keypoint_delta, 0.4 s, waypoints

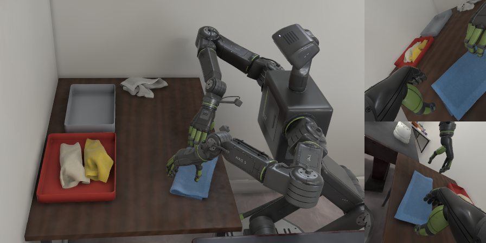R 141 1072 1433, -4 100 -8, -40 -9 -91, 67, tips 15 6 125, 21 88 126, 4 88 125, -13 89 122, -27 90 109. L 70 1032 1207, -1 100 6, 90 3 -43, 64, tips 15 -7 124, 21 -86 125, 4 -86 125, -13 -87 121, -28 -89 109. Base. Camera 1935, 3 56 83, 100 -6 0

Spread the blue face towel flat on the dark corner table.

R497547496489502505517498486t500500500i500500500m500499500r500499500l500501500 L500500500504500498496500502t500500500i500500500m500500500r500500500l500500500 B500500500
